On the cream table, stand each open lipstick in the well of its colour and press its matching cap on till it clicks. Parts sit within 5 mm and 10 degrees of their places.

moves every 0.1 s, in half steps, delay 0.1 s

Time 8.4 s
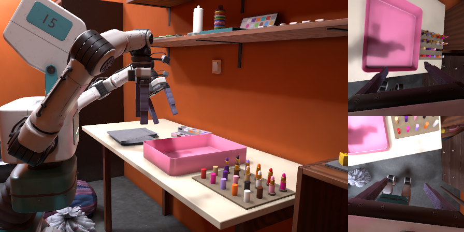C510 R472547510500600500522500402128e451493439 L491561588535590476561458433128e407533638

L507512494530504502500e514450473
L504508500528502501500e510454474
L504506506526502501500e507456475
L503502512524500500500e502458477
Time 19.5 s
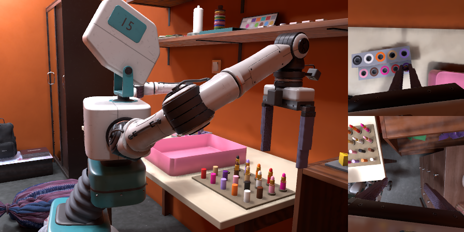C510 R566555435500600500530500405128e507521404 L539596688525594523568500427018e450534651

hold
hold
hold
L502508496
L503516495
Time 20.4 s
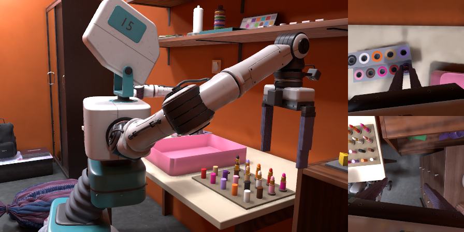C510 R566555435500600500530500405128e507521404 L539603688525594524568500426018e450536652

L500512500
hold
hold
L500500500500500500517
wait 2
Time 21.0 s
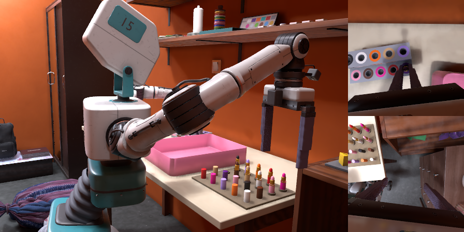C510 R566555435500600500530500405128e507521404 L539605688525594523567500426018e450537652

hold
L500496500
L501476498
L500452496
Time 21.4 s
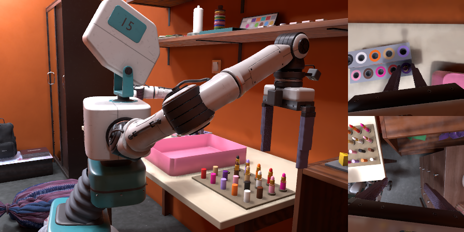C510 R566555435500600500530500405128e507521404 L539605688525594523567500426035e450537652

L502428483e502470492
L507416467e504462489
L510420444
L514436425
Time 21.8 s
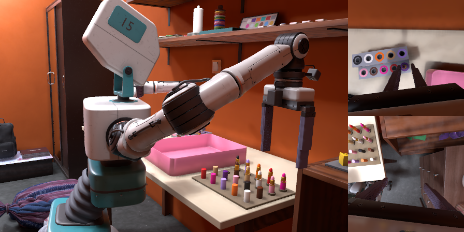C510 R566555435500600500530500405128e507521404 L540590684525594524567500426035e450532651

L518452414
L518466405e515472485
L518478400e516472484
L518486400e521474482
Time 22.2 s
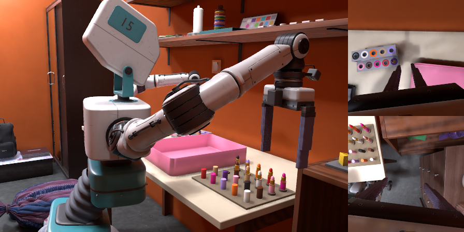C510 R566555435500600500530500405128e507521404 L543579665525594524568501426035e452525648

L518492400e526478482
L519496399e529478480
L520500397e534478475
L520502397e538480473
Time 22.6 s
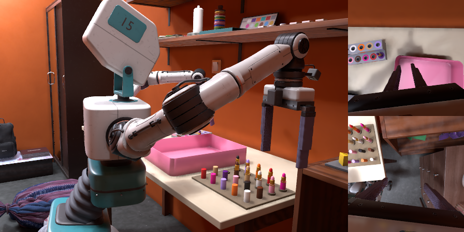C510 R566555435500600500530500405128e507521404 L547577643525594524568501426035e457520644

L519504399e540482469
L519506399e543482464
L519506399e544482460
L519506399498500499500e546482457
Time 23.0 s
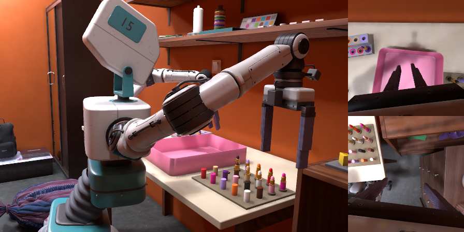C510 R566555435500600500530500405128e507521404 L551578621525594524568501426035e466515636

L519508399e547484452
L519508399e549486447
L519508399e550490443
L519510399e549492440
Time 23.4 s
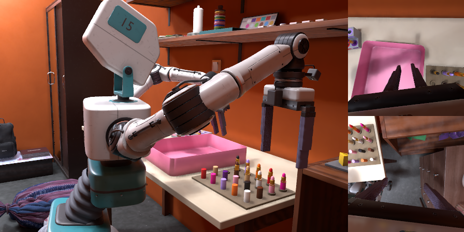C510 R566555435500600500530500405128e507521404 L555579599525594524568501427035e477512626

L519510399e547496435
L519512399e545498431
L519516399e544504428
L520518401e540508426
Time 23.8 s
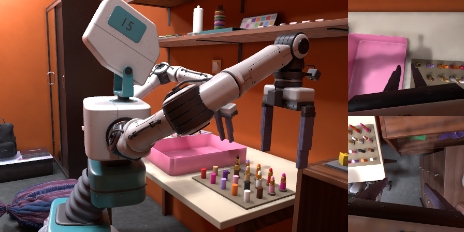C510 R566555435500600500530500405128e507521404 L559582576525594524568501427035e488511611

L519522403e539512425
L517528407e535518428
L513530427e526520444
L508530452e517518461
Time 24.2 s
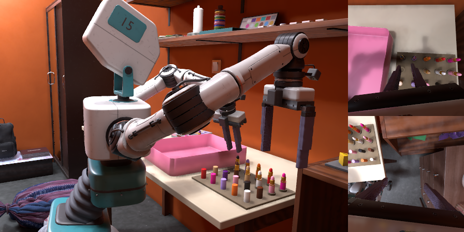C510 R566555435500600500530500405128e507521404 L563586555525594524568501427035e496513594

L505518478e508508481
L501508494
hold
hold
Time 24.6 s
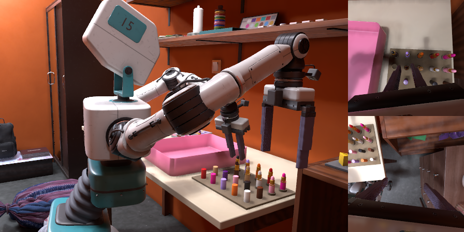C510 R566555435500600500530500405128e507521404 L564591548525594524568500427035e499516588

L502514501
L502530501
L502546501
L500552500
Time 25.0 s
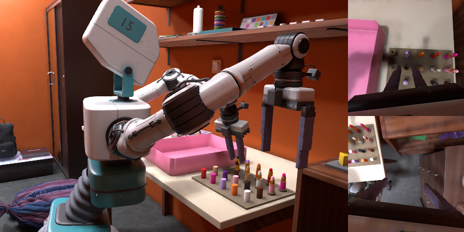C510 R566555435500600500530500405128e507521404 L565594548525594523568500426035e500517589

L500550500
L500538500
L500520500
hold
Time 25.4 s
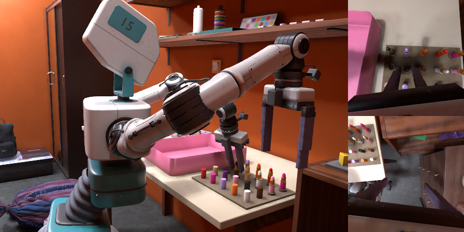C510 R566555435500600500530500405128e507521404 L565604548525594523568500426035e502522589

hold
L500500500500500500465
hold
hold
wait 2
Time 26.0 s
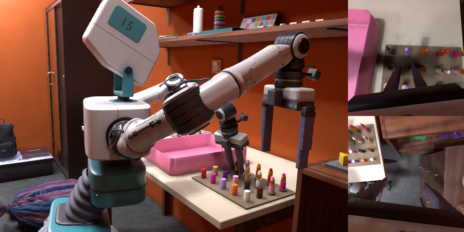C510 R566555435500600500530500405128e507521404 L565605548525594523568500426032e502522589

hold
L500496500
L499476502e494484499
L499450506e486472504
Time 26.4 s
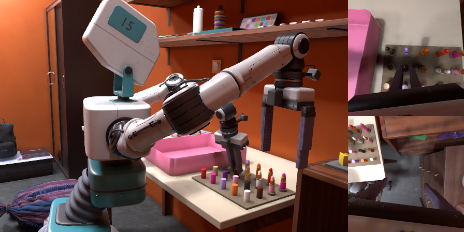C510 R566555435500600500530500405128e507521404 L565605548525594523568500426018e502522589

L494428524e477464522
L487420545e468462542
L478430570e462464561
L473450588e457470574
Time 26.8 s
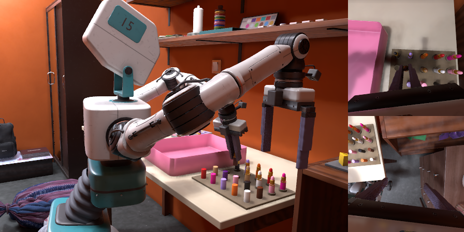C510 R566555435500600500530500405128e507521404 L563591553526594523568500426018e497515594

L470466596e454480580
L470476600e452488579
L469484602e449494577
L469490602e448502574
